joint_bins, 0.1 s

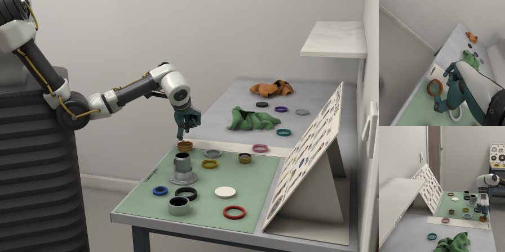R joints 21 -5 90 26 -89 -52, 506 -109 52, 0 0 -100, 53 85 0, 37, tips 15 10 113, 15 82 114, 6 43 74, -10 40 66, -21 39 59. Torso joints 403. Base. Camera 159 -1483 604, 24 91 -34, 96 -27 -3

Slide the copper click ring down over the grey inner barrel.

128 128 128 128 128 128 104 128 127 130 128 131 131 128 128 133 128 128 128 128 128 128 128 128 128 128
